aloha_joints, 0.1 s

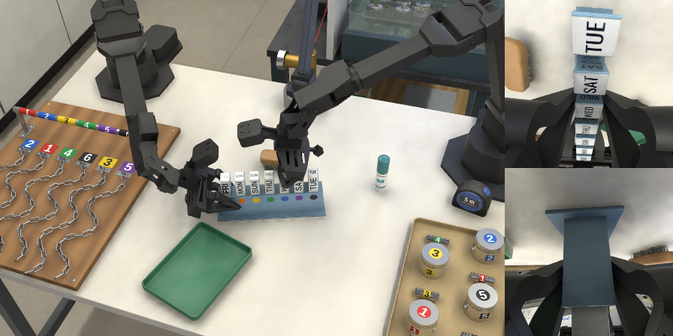R joints 38 43 78 65 63 -111, 386 -6 768, -35 75 -56, -91 -42 0, 31. L joints 52 18 92 3 58 -13, 342 88 822, 9 -19 -98, 90 43 0, 24. Camera 1129 429 1739, -62 -32 -72, -41 91 -6
[0.915, 0.322, 1.598, 0.053, 1.017, -0.236, 0.36, 0.666, 0.747, 1.369, 1.127, 1.098, -1.940, 0.47]

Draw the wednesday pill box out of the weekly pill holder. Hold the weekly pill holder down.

[0.912, 0.322, 1.594, 0.052, 1.031, -0.239, 0.21, 0.671, 0.748, 1.366, 1.127, 1.091, -1.936, 0.32]
